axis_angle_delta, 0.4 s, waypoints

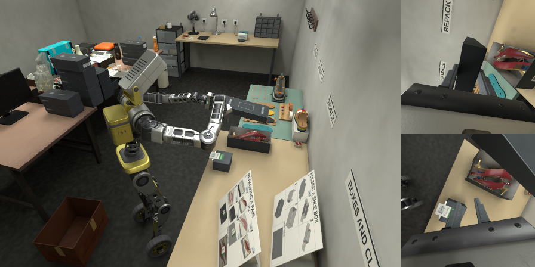R 546 -178 285, 32 17 -93, 95 -12 30, 30. L 635 -26 311, 69 -71 -14, -10 10 -99, 44. Base. Camera -209 -1229 1141, 39 71 -59, 87 -49 -1

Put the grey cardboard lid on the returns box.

right position: 3.9 0.0 -0.6; rotation: -0.91 -0.20 -0.37 6.0
left position: 1.6 -7.1 -12.5; rotation: 0.59 -0.77 0.25 7.1; gripper: 3.7
base: 0.0 0.0 0.0
